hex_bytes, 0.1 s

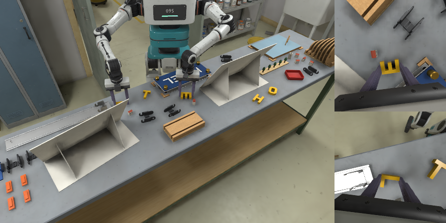R -275 922 978, 0 100 0, 98 0 17, 63. L 109 917 1044, 0 100 0, -100 0 7, 63. Base. Camera 940, 0 71 70, 100 1 0

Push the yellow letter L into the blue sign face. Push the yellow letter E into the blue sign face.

8008008008008008009A67F280672480180083A9A1800800800
